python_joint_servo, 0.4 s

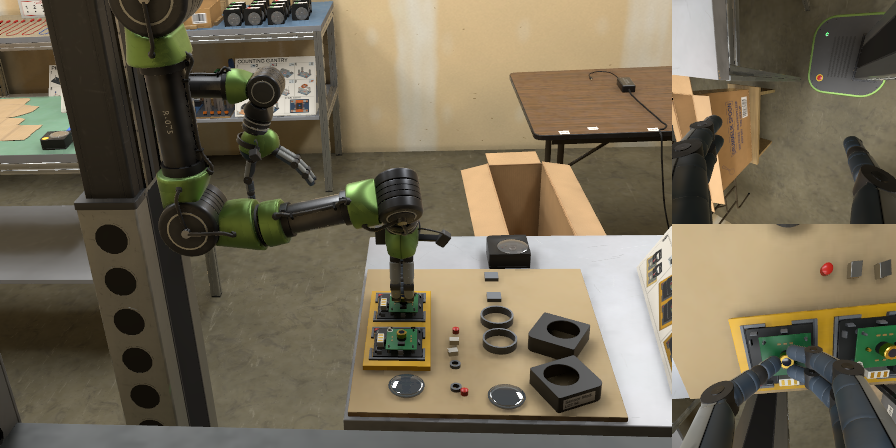R joints 0 -6 108 41 -99 98, 423 -148 988, 0 0 -100, 0 -100 0, 5, tips 0 -11 144, 12 11 146, -12 10 146. L joints 0 -57 145 0 -108 0, 137 220 1031, 34 0 -94, -94 0 -34, 126, tips 0 75 145, 12 -74 147, -12 -74 147. Torso joints 811. Base. Camera 489 -1396 1762, -13 88 -45, 99 11 -6
right.servo_j([-0.006, -0.099, 1.882, 0.708, -1.733, 1.711])
right.gripper.move(0.005)
right.move_thumb(0.000, -0.011, 0.144)
right.move_index(0.012, 0.011, 0.146)
right.move_middle(-0.012, 0.010, 0.146)
left.servo_j([0.000, -0.991, 2.522, 0.002, -1.886, -0.003])
left.gripper.move(0.126)
left.move_thumb(0.000, 0.075, 0.145)
left.move_index(0.012, -0.074, 0.147)
left.move_middle(-0.012, -0.074, 0.147)
torso.move(0.811)
base.move(0.000, 0.000, 0.000)

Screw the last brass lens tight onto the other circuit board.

right.servo_j([-0.118, -0.252, 2.021, 0.309, -1.137, 2.658])
right.gripper.move(0.000)
right.move_thumb(0.000, -0.006, 0.143)
right.move_index(0.012, 0.008, 0.145)
right.move_middle(-0.012, 0.006, 0.145)
left.servo_j([-0.002, -0.990, 2.522, 0.002, -1.886, -0.001])
